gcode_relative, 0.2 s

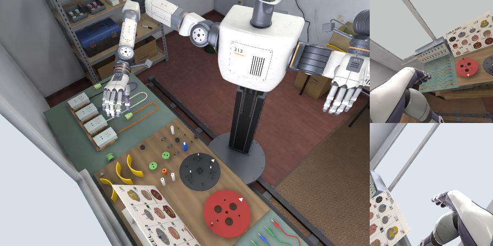R 527 -347 478, 59 27 -76, 71 28 65, 96, tips 15 -12 123, 21 106 124, 4 106 125, -13 107 122, -28 104 102. L 250 300 569, 0 0 -100, -100 0 0, 96, tips 15 12 123, 21 -106 124, 4 -106 125, -13 -107 122, -28 -104 102. Base. Camera 908 164 1177, -49 -32 -81, -46 89 -7

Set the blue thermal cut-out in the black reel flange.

T1 G91 G1 X17.7 Y15.0 Z-24.8 A1.7 B-2.6 C-5.0 S96.0
